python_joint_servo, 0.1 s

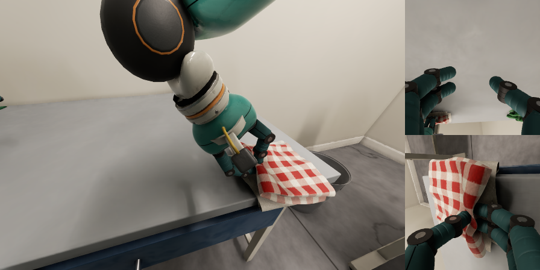R joints 107 34 -104 116 87 -98 16, 340 -157 799, 1 -60 -80, 1 80 -60, 0, tips 0 -9 144, 12 7 145, -12 8 146. L joints 119 90 -114 105 -56 50 23, 490 294 901, 10 -38 -92, 99 4 9, 43, tips 0 31 145, 12 -29 146, -12 -30 147. Torso joints 429. Base. Head -14 34. Camera 188 -22 982, 80 -20 -56, -25 -97 0
right.servo_j([1.873, 0.595, -1.812, 2.026, 1.521, -1.716, 0.286])
right.gripper.move(0.000)
right.move_thumb(0.000, -0.009, 0.144)
right.move_index(0.012, 0.007, 0.145)
right.move_middle(-0.012, 0.008, 0.146)
left.servo_j([2.086, 1.575, -1.992, 1.829, -0.981, 0.879, 0.396])
left.gripper.move(0.043)
left.move_thumb(0.000, 0.031, 0.145)
left.move_index(0.012, -0.029, 0.146)
left.move_middle(-0.012, -0.030, 0.147)
torso.move(0.429)
base.move(0.000, 0.000, 0.000)
head.move(-0.249, 0.599)

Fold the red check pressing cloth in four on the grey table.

right.servo_j([1.865, 0.582, -1.815, 2.013, 1.516, -1.714, 0.287])
right.move_thumb(0.000, -0.003, 0.141)
right.move_index(0.012, 0.003, 0.144)
right.move_middle(-0.012, 0.003, 0.143)
head.move(-0.248, 0.599)
